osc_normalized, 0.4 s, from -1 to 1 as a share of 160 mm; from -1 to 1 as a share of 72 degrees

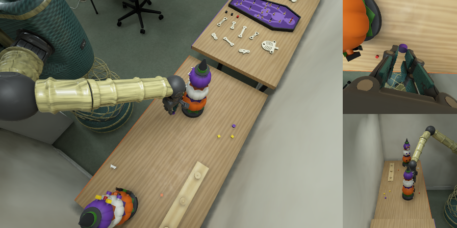R 743 -286 133, -8 2 -100, -63 -78 4, 18. Base. Camera 809 -649 947, -7 38 -92, 99 15 -1

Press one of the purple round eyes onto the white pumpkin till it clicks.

[-0.108, 0.071, 0.145, -0.243, -0.223, 0.067, 0.83, 0.000, 0.000, 0.000]
